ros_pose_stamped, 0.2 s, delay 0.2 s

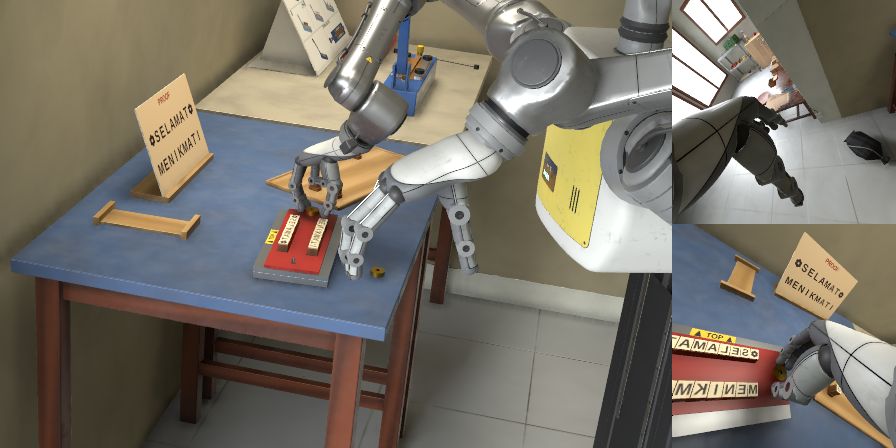R 408 -420 43, 0 0 -100, 72 -69 0, 29, tips 15 28 134, 25 73 135, 7 73 135, -11 44 71. L 445 399 333, 0 0 -100, -100 0 0, 104, tips 9 10 133, 25 -112 135, 6 -113 135, -11 -113 131. Base. Camera 723 1406 815, -18 -90 -40, -98 15 9
right_pose: {position: {x: 0.4084, y: -0.4197, z: 0.0428}, orientation: {x: -0.919, y: -0.394, z: 0.002, w: 0.000}}
right_gripper: {position: 0.0285}
right_thumb: {thumb_x: 0.0149, thumb_y: 0.0283, thumb_z: 0.1343}
right_index: {index_x: 0.0252, index_y: 0.0728, index_z: 0.1352}
right_middle: {middle_x: 0.0068, middle_y: 0.0732, middle_z: 0.1351}
right_ring: {ring_x: -0.0107, ring_y: 0.0437, ring_z: 0.0715}
left_pose: {position: {x: 0.4450, y: 0.3991, z: 0.3330}, orientation: {x: 0.707, y: -0.707, z: -0.001, w: 0.001}}
left_gripper: {position: 0.1037}
left_thumb: {thumb_x: 0.0088, thumb_y: 0.0100, thumb_z: 0.1331}
left_index: {index_x: 0.0249, index_y: -0.1125, index_z: 0.1348}
left_middle: {middle_x: 0.0065, middle_y: -0.1126, middle_z: 0.1353}
left_ring: {ring_x: -0.0113, ring_y: -0.1132, ring_z: 0.1313}
base: {forward: 0.0000, left: 0.0000, turn_left: 0.000}

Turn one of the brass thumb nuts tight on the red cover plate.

right_pose: {position: {x: 0.4085, y: -0.4194, z: 0.0432}, orientation: {x: -0.918, y: -0.396, z: 0.001, w: 0.000}}
right_gripper: {position: 0.0227}
right_thumb: {thumb_x: 0.0154, thumb_y: 0.0323, thumb_z: 0.1343}
right_index: {index_x: 0.0252, index_y: 0.0693, index_z: 0.1352}
right_middle: {middle_x: 0.0068, middle_y: 0.0692, middle_z: 0.1351}
right_ring: {ring_x: -0.0107, ring_y: 0.0437, ring_z: 0.0716}
left_pose: {position: {x: 0.4455, y: 0.3992, z: 0.3329}, orientation: {x: 0.707, y: -0.707, z: -0.001, w: 0.001}}
base: {forward: 0.0000, left: 0.0001, turn_left: 0.000}
